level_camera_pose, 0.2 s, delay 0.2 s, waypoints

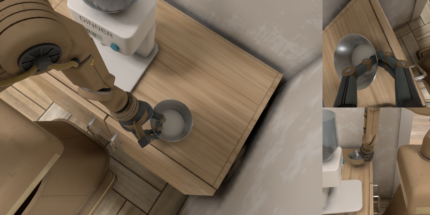R 40 657 142, 54 82 -21, -77 38 -52, 0, tips 0 -4 119, 10 4 120, -10 6 121. Camera 718, 8 95 30, 100 -8 0
R510664286554582479423538448000t500500500i500500500m500500500

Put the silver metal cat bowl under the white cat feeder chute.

R503664291554582479423537448000t500522485i500479487m500478487
